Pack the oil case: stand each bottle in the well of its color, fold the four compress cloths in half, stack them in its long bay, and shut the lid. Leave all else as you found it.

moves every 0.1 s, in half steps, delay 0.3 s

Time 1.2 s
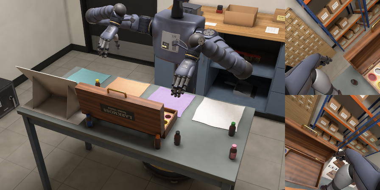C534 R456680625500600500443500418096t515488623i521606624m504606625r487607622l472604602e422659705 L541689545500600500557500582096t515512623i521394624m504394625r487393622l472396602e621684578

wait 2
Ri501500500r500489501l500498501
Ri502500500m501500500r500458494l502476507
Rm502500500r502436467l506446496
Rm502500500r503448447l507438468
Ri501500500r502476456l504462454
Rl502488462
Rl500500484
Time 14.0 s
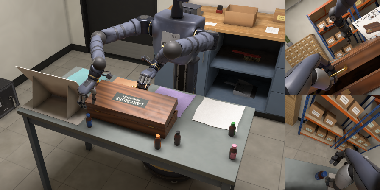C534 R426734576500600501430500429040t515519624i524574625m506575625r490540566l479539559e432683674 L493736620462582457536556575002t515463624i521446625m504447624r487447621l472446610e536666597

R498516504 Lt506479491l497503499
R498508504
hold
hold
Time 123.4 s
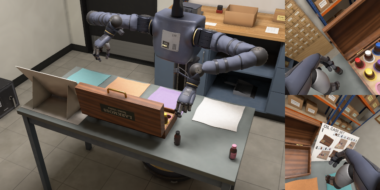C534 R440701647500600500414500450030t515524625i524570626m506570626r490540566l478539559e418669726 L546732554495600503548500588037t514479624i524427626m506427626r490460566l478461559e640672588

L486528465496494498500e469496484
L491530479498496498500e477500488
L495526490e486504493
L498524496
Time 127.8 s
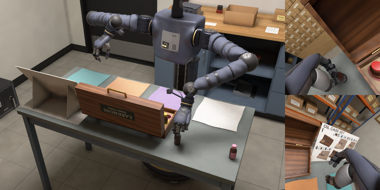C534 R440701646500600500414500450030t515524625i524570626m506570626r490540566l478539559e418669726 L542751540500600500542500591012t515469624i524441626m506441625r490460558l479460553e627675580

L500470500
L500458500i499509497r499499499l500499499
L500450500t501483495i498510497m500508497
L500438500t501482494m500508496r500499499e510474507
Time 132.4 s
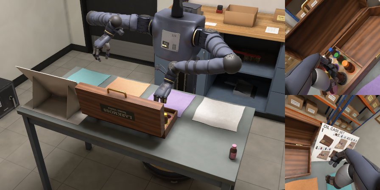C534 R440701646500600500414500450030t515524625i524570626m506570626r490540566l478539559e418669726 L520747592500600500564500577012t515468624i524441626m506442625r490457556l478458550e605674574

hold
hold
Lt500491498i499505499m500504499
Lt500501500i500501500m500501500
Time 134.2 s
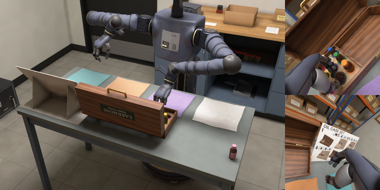C534 R440701646500600500414500450030t515524625i524570626m506570626r490540566l478539559e418669726 L521748592499600500564501577030t515476625i524431625m506431626r490460565l478461559e605675574

L500486500
L500472500e502478502
L500462500t500503500i500496500m500496500
L506450496
L515444487500498498500t500503500
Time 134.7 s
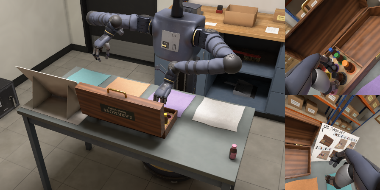C534 R440701646500600500414500450030t515524625i524570626m506570626r490540566l478539559e418669726 L521746592500600500564500577030t515476625i524431625m506431626r490460566l478461560e606674574

L534456468500494498500
L556474452500490500500e577490523
L568486441500488500500e596500529
L573492435500488500500e594510537
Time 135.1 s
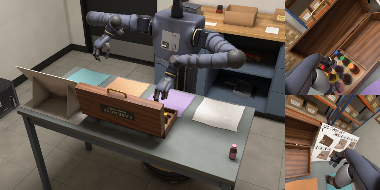C534 R439701647500600500414500450030t515524625i524570626m506570626r490540566l478539559e418669726 L523735590500600500563500578037t515479625i524427625m506427626r490460566l478461560e609668575

L575496433500488500500e587514542
L575496435500488500500
L573494433500488500500
L573496433500486498500
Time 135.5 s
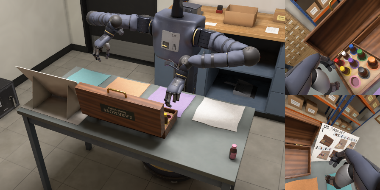C534 R440701646500600500414500450030t515524625i524570626m506570626r490540566l478539559e418669726 L538732576500600500556500583037t515479625i524427625m506427626r490460566l478461560e628668581

L573498433500486498500
L573500433500488500500
L573500435500488500500
L573502435500486500500
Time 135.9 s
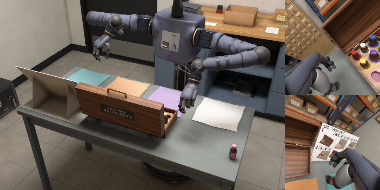C534 R440701646500600500414500450030t515524625i524570626m506570626r490540566l478539559e418669726 L553731562500600500548500588037t515479625i524427625m506427626r490460566l478461560e644672591

L573502433498486500500
L573504433498486498500
L573504433500488498500
L573506435500488500500
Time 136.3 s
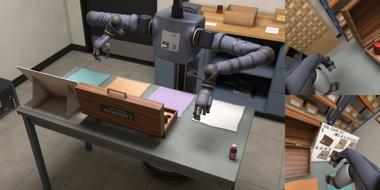C534 R440701647500600500414500450030t515524625i524570626m506570626r490540566l478539559e418669726 L569732548500600501539500592037t515479625i524427625m506427626r490460566l478461560e654676600

L573506435500486500500
L569506437498486500500
L562506442498488500500
L560506446500490500500
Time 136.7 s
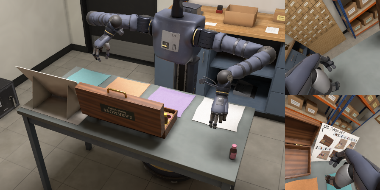C534 R440701646500600500414500450030t515524625i524570626m506570626r490540566l478539559e418669726 L585733533500600501530499595037t515479625i524427625m506427626r490460566l478461560e657678604

L551506454500490500500
L545510459498492498500
L534518468498494498500
L524528478
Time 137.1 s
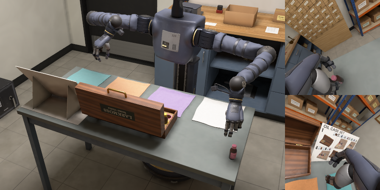C534 R440701646500600500414500450030t515524625i524570626m506570626r490540566l478539559e418669726 L599734521500600501522499598037t515479625i524427625m506427626r490460566l478461560e658678605

L513530489500498500500
L508526495
L504520498
L500514500
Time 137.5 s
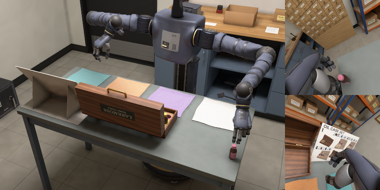C534 R440701646500600500414500450030t515524625i524570626m506570626r490540566l478539559e418669726 L606739515501600501518499598037t515479625i524427625m506427626r490460566l478461560e657678603

hold
hold
hold
L500502500
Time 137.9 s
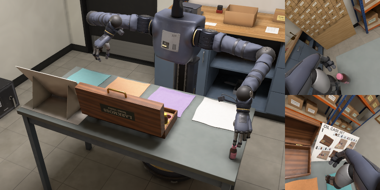C534 R440701646500600500414500450030t515524625i524570626m506570626r490540566l478539559e418669726 L606743514500600501518499598037t515479625i524427625m506427626r490460566l478461560e656678603

L500508500
L500514502
L500520502
L500524502
L500524500
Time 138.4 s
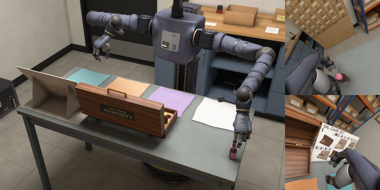C534 R440701646500600500414500450030t515524625i524570626m506570626r490540566l478539559e418669726 L606744514500600500518500598037t515479625i524427625m506427626r490460566l478461560e656678603

L498520500
L500514500
L500510500
L500506500
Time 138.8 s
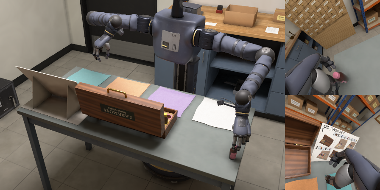C534 R440701646500600500414500450030t515524625i524570626m506570626r490540566l478539559e418669726 L606749515500600501518499598037t515479625i524427625m506427626r490460566l478461560e655679602

hold
hold
Lt500494500i500504500m500505500
Li500505500
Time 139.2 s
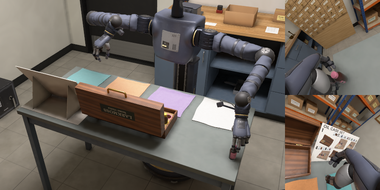C534 R440701646500600500414500450030t515524625i524570626m506570626r490540566l478539559e418669726 L606751514500600501518499598037t515479625i524427625m506427626r490460566l478461560e655679601

Lt500494500i500505500m500505500
Lt500495500i500505500m500506500
Lt500495500i500505500m500505500
Lt500495500i500505500m500506500
Lt500496500i500505500m500506500
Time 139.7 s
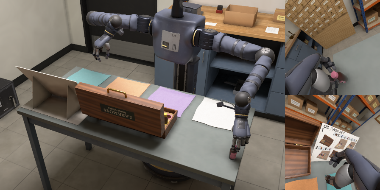C534 R440701646500600500414500450030t515524625i524570626m506570626r490540566l478539559e418669726 L606751514500600500518499598026t515473625i524432625m506432626r490460566l478461560e655679601

Lt500495500i500505500m500506500
Lt500500499i500506500m500506500
Lt500498499i499501500m500502499
Lt501491497i499503498m500504497r500500499l501500499
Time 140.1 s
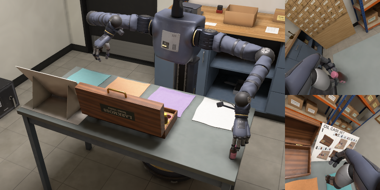C534 R440701646500600500414500450030t515524625i524570626m506570626r490540566l478539559e418669726 L606751515500600500518499598016t515469625i524438626m506439626r490460566l478461560e655679601

Lt502482495i499504498m500505497r500500497l501500497
Lt502480494i499508497m500508496
L500500500r500500497l501500497
Li498509497r500500497l501499497
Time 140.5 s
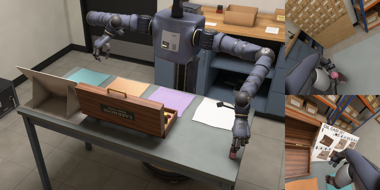C534 R440701646500600500414500450030t515524625i524570626m506570626r490540566l478539559e418669726 L606751514500600501518499598014t515469624i524440625m506441625r490460565l479461559e655679601

hold
Lr500500497l500500498
Lr500500497l500500498
hold
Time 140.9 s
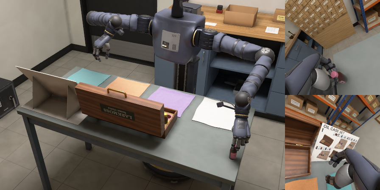C534 R440701646500600500414500450030t515524625i524570626m506570626r490540566l478539559e418669726 L606751514500600500518499598012t515467624i524439625m506441625r490460561l479460555e655679601

hold
L500494500r500499498l500499498
L500488500
L500480500
L500470502r499498499l500499499
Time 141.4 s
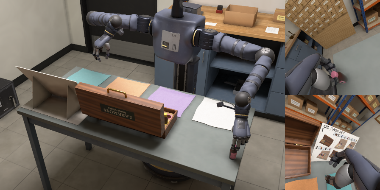C534 R440701646500600500414500450030t515524625i524570626m506570626r490540566l478539559e418669726 L606751514500600500518499598012t515467624i524439625m506441625r490460558l479460553e655679601

L500458502
L500450500
L500442500
L498434502
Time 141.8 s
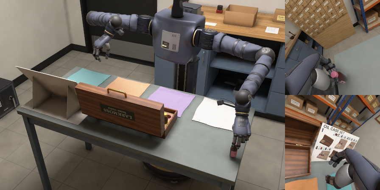C534 R440701646500600500414500450030t515524625i524570626m506570626r490540566l478539559e418669726 L606747514500600500518500598012t515467624i524439625m506441625r490459556l478459551e656679602

L489430513500502500500
L476432526500506500500
L461450545500510500500
L448472560500512500500
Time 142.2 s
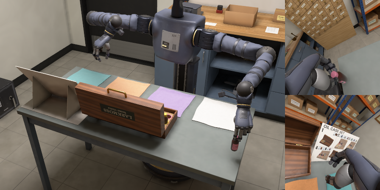C534 R440701646500600500414500450030t515524625i524570626m506570626r490540566l478539559e418669726 L606735515500600500518500598012t515467624i524439625m506441625r490458556l478458551e657678604

L441490568500514500500
L439498570500516500500
L439498570502516500500
L441496570502516500500
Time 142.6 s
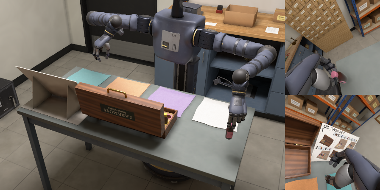C534 R440701646500600500414500450030t515524625i524570626m506570626r490540566l478539559e418669726 L598724524500600500524500597012t515467624i524439625m506441625r490458556l478458551e659678607

L439496570500516502500
L439498570500516502500
L437500570502514500500
L435502568502514500500
